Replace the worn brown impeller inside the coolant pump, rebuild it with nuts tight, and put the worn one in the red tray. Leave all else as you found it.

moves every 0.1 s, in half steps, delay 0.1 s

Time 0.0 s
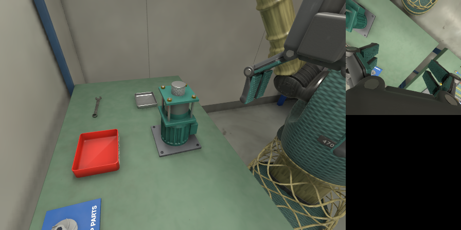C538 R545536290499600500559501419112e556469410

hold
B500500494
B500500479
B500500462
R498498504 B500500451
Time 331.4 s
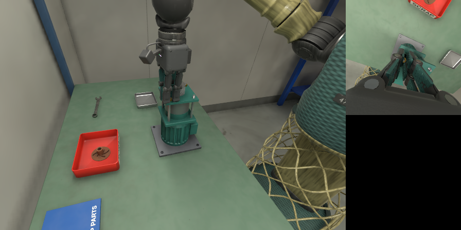C538 R502564348500600501461499592008e535475460

R500498498500580500500
R500498498500600500500e513470489
R500498498500606502500
R500498500500606502500e517464485
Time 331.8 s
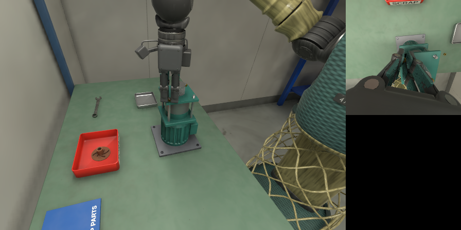C538 R502564348500600500526500596008e537469457

R500498498500608500500
R500498498500608500500e518460476
R500498498502610500500
R500498498502612500500e524454470
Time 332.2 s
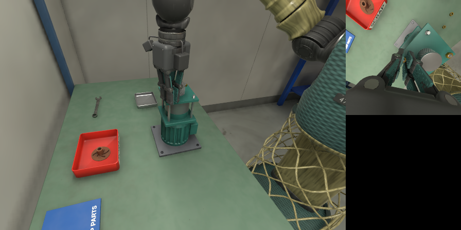C538 R502564348500600500588500547008e541461453

R500498498502610500500
R500498498500610500500e527452466
R500498498500612500500
R502498498502614500500e534446453
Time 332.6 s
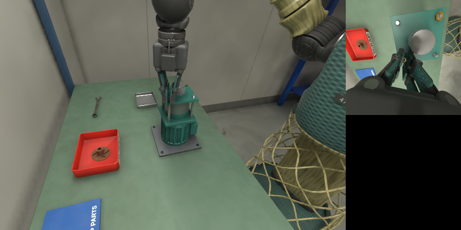C538 R502564349500600500594500467008e547451445

R502498498502616502500
R502498498502616500500e539444440
R500498498502616500500
R500498498502616500500e544450430
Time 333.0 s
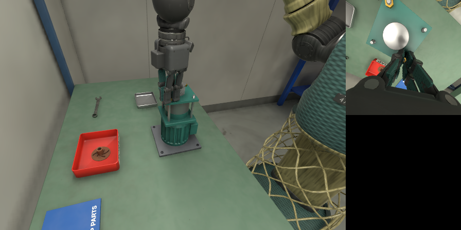C538 R502564349500600500536500407008e555439433

R500498498502616500500
R500498498502616500500e549454420
R502498498502616502500
R502498498502616502500e551462411
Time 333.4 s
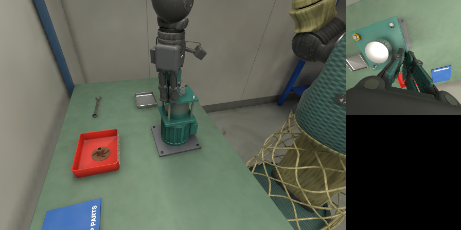C538 R502563349500600500452500412008e565429416

R502498498502616500500
R500498500502614500500
R500498500502614500500e550480405
R500498498502614502500
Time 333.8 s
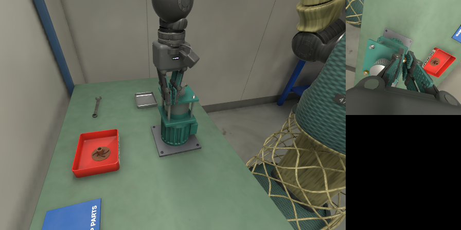C538 R502563349500600500402500479008e575424397

R500498498502616502500e550492401
R500498498502600502500
R500498500502558500500
hold
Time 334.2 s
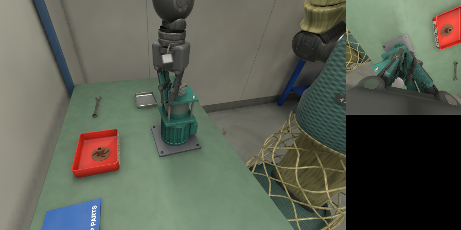C538 R502563349500600501411499545008e583423381

R500498500500504500500
hold
hold
R500498498500500500510
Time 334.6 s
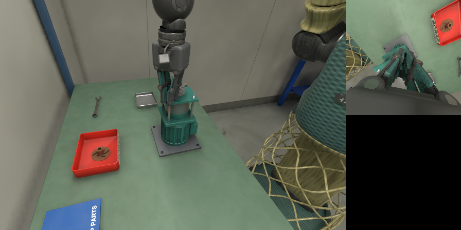C538 R502563349500600501411499546008e584423380

hold
R502500500
hold
R502492500500498500500
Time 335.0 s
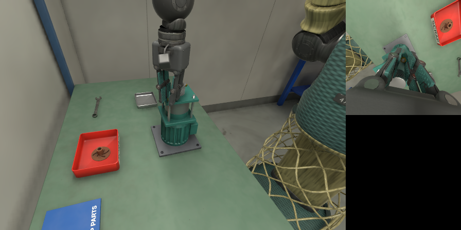C538 R502563349500600501411499546018e584423380

R500468500500494500500
R500446504500478500500
R506436518500442500500e513474579
R510442541500412500500e500476618
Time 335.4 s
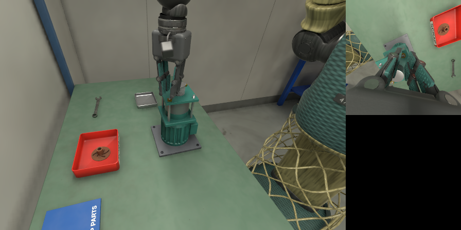C538 R502554350499600501404499527018e587420389

R512466571500400500500e490484645
R518488593500398500500
R521498601500398498500
R520504599500398498500e486518662
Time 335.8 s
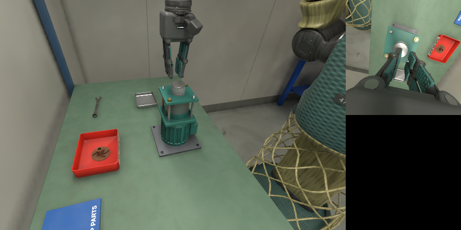C538 R505549368499600500412500453018e585418421

R518518593500398500500e481532654
R515538581502400500500e474542639
R514560569502398500500e460556622
R513580557502398500500e449566605
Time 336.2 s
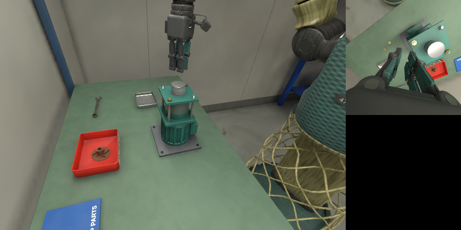C538 R509557386499600500468500405018e579427452

R510598545502398500500e439574585
R507608534500398500500e431580566
R506616524500398500500e428584552
R506614518500400500500e429584538
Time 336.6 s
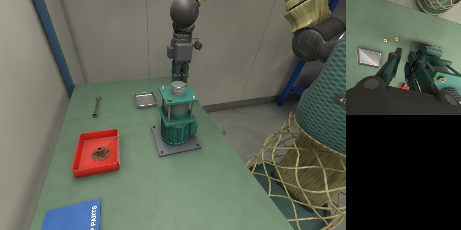C538 R510580394500600500543500410018e565444468

R505608510500398500500e432584530
R502594504500402502500e442576523
R502576502500410502500e453566518
R502554500500428500500e467548513
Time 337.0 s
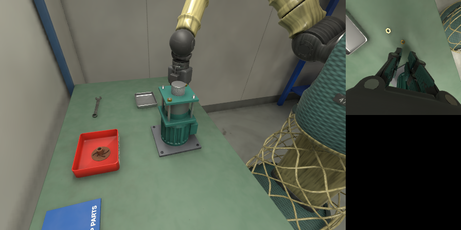C538 R511601396500600501592500461018e552461474

R500528500500460500500
hold
hold
hold
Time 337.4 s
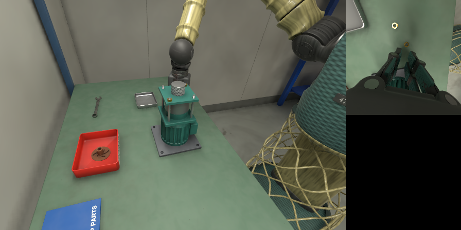C538 R511604396500600501598500478018e549464474

hold
R506514518500500500507
R509530535
R509536537
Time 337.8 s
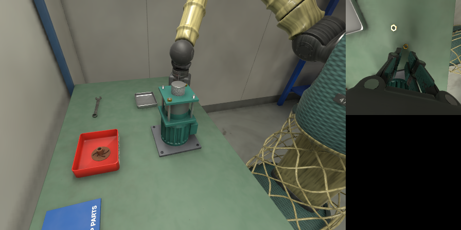C538 R512607400500600501598500478026e550465476

R506536528e495518514
R503532514e490518505
R502526504
R502514500
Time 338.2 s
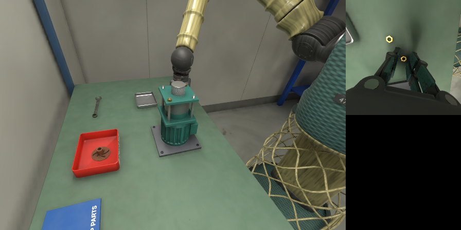C538 R513615403500600500598500478025e548469477

R502504498
hold
hold
R500504498500500500490
R500504498500500500490
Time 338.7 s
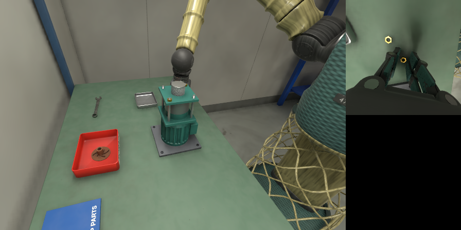C538 R513615403500600501598500478025e548469477

R500504498500500500490
R500502500500500500492
R500502500500500500494
hold
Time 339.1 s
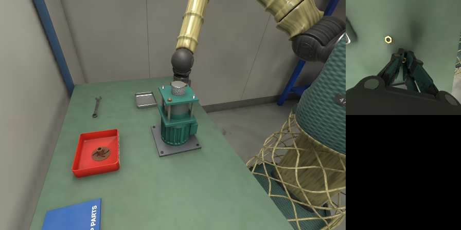C538 R513615403500600500598500478009e548469477

hold
hold
R500488498500496500500
R500462498500490500500
R500426498500468500500e540484541
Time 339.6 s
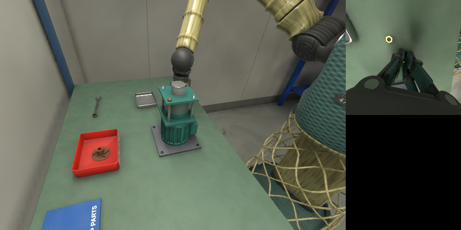C538 R512612403500600500598500482008e550467478

R502398496500438500500e553490560
R499384492500420500500e555494562
R495378486500412500500e551496554
R490378479500410500500e537498537
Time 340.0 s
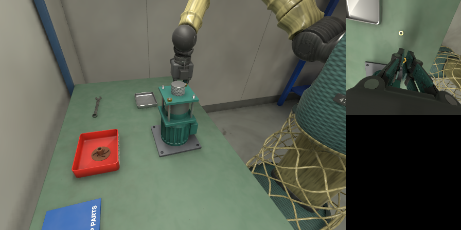C538 R512588402499600500594501534008e561466491

R487380469502410500500e522498520
R483388459502410500500e504498502
R476400450502410498500e489496487
R473420440500412498500e475494468
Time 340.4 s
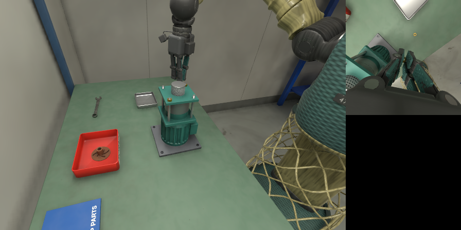C538 R508564394500600501553500585008e563465492

R468438428500412500500e464492453
R463456421500412500500e453494440
R460472411500410500500e444498430
R463494417500410500500e444508434
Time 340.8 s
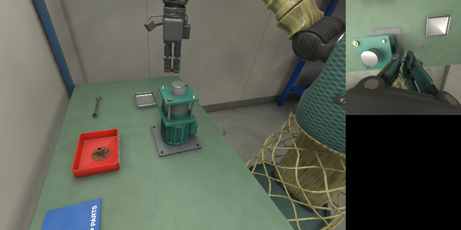C538 R501554377500600501490499599008e554463480

R470514432498412500500e449520448
R480528458498424500500e461528471
R492532481498444500500
R499526494498466500500
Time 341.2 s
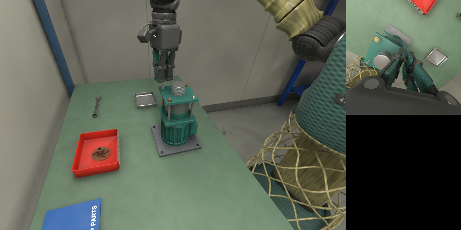C538 R496559367500600501439499579008e545468472

R500512500
hold
hold
R502502498
R502506498
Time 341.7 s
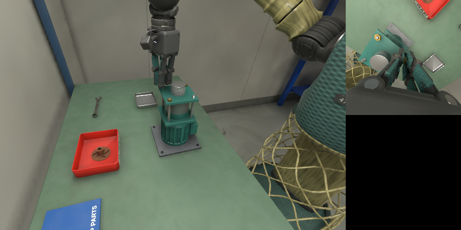C538 R496560367500600500434500575008e544469472

R502508498
R502508500
R502508500
R502510500
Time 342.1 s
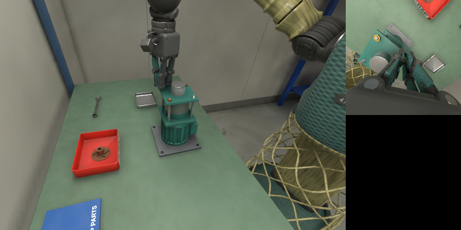C538 R496562367500600500434500575008e544469472

hold
hold
R502502498500544500500
R502502498500590500500e511472483
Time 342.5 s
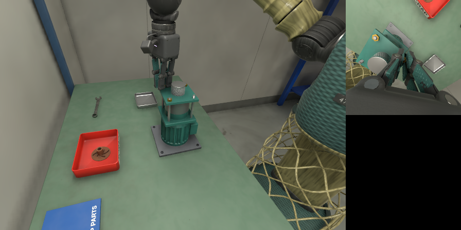C538 R496563367500600500437500578008e544468471

R502502498500608500500
R502502498500608500500
R502502498500612500500e518456470
R502502498500614500500
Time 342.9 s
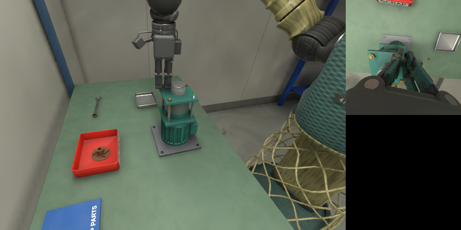C538 R496563367500600500511500599008e548460466

R502502498500614500500
R502502498500614500500e522450456
R502502498500616500500
R502502498500618498500
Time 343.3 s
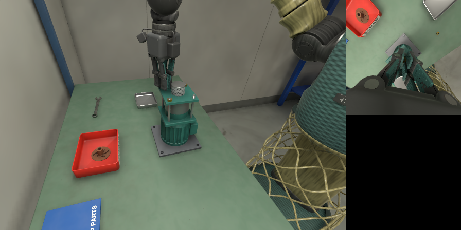C538 R496563367499600500582501558008e553449457

R502502498502620498500e530444433
R502502498502620500500
R502502498500620500500
R502502498500620500500e537448417
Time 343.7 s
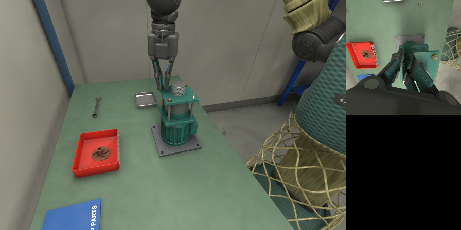C538 R496563367499600500596500473008e561436442

R502502498502622500500
R502502498502620500500
R502502498502620500500e538462402
R502502498500620500500
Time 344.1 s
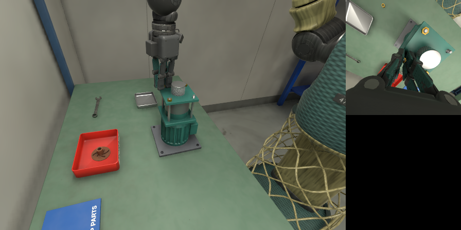C538 R496563367499600500539500408008e569427423

R502502498500620500500
R502502498502620498500
R502502498502620498500
R502502498502620500500e535494395
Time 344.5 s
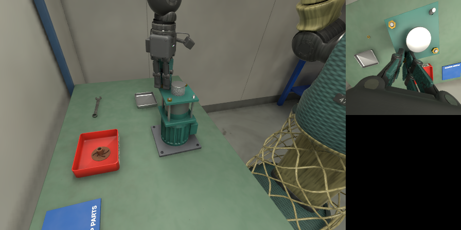C538 R496563367500600500452500412008e577423401

R502502498502620500500
R502502498502620500500
R502502498502620500500
R502502498502618500500
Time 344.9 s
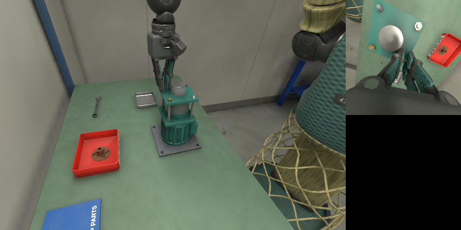C538 R496562367500600500402500483008e584424378

R502502498500612500500e528524401
R500502498500604500500
R500500498502596500500e515520441
R500500498502592500500e506510473
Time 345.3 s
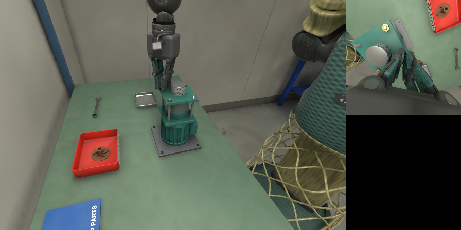C538 R496562367499600500420500559008e589429361

R502500498500592500500e503502492
R502500498500580500500e503504492
R502500498500546500500
hold
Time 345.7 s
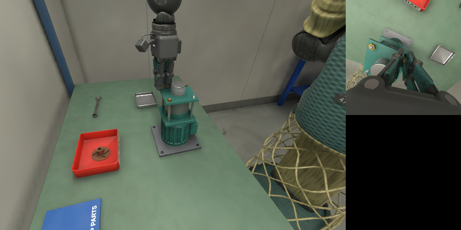C538 R496562367499600500469499595008e590429359

hold
R500500498500498500508
hold
hold
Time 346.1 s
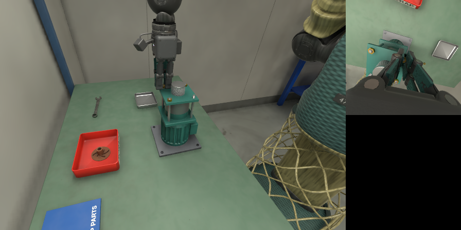C538 R496562367499600500471499596017e590430358

R502500500
R502500500500498500500
R500500500500466500500
R500500500500422500500e480476570
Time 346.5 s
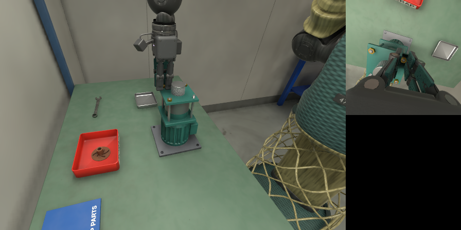C538 R496563367499600501467499595016e589429361

R502498504500396498500
R500498502500388500500e472474601
R500498498500386500500
R500498498500388500500
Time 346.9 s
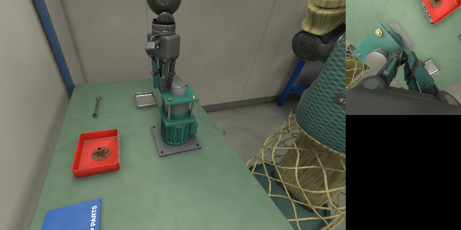C538 R496563367499600501411499546016e583423381

R500498500500390500500e468492601
R502500500500388500500
R500498500498388500500
R500498500500390500500
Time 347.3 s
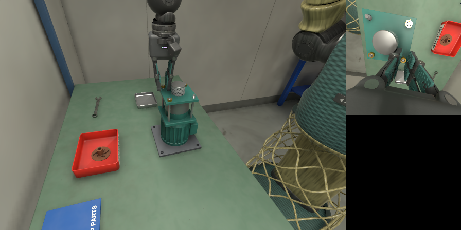C538 R496563367499600501407500464016e577423402

R502498500500390500500e464516597
R502500500500390498500
R500500500500388498500
R500502500500388500500e460534594
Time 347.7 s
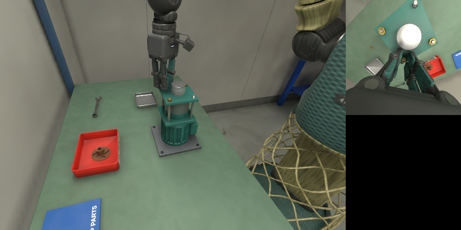C538 R496562367500600501464501407016e569427422

R502500498500388500500
R502500500500388500500
R502500500500390500500e463548585
R502500500500390500500
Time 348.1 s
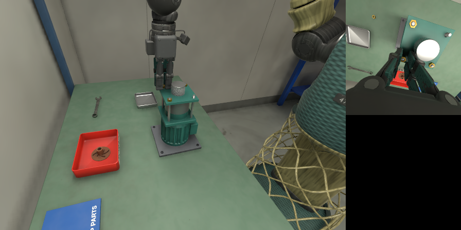C538 R496563367499600501546501411016e561436441

R500500500500388498500
R500500498500388498500
R502500498500388500500e467558563
R502500500500388500500
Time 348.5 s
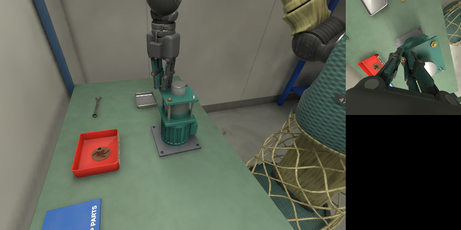C538 R496563367500600501597500474016e554447455

R500500500500388500500
R500500500500388500500e474554544
R502500498500390498500
R500500500500390498500
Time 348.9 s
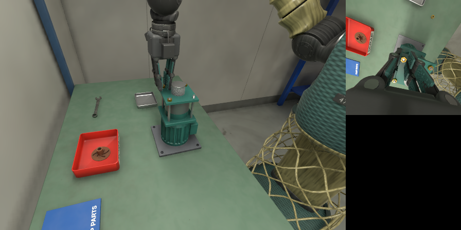C538 R496563367499600501584500554016e548459465

R500500500498388500500e481548532
R502500498498390500500
R502500500500394500500e484542523
R500500498500394500500
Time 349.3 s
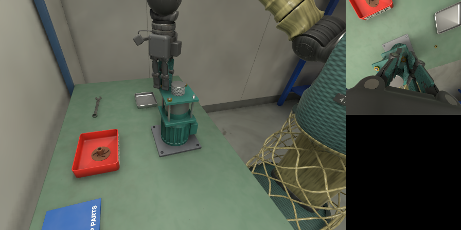C538 R496563367500600500517500598016e544468471

R500500498500416500500
R502500500500460500500
R502498500500490500500
hold
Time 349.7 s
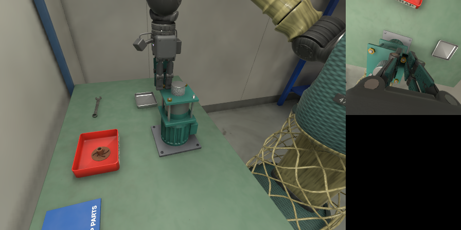C538 R496563367500600501470499595016e543471472

hold
R500500498500502500484
hold
R502500500500500500500
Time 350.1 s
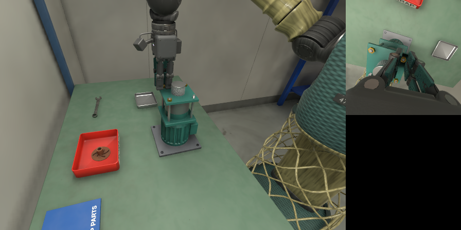C538 R496563367500600501470499596009e543471472

hold
R502500498500524500500
R502500498500566500500e505484492
R502500498500596500500
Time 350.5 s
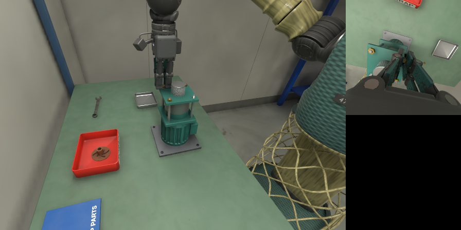C538 R496563367500600500484500599008e544470471

R502500498500604500500
R502500498500608500500e516460477
R500500498502610500500
R500500498502612500500e517456468
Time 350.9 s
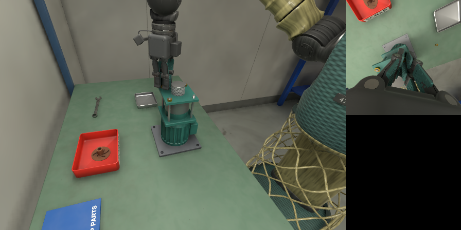C538 R496563367500600500558500581008e547461466

R502500498500612500500
R502500498500612500500
R502500498502612500500e524448454
R502500498502610500500
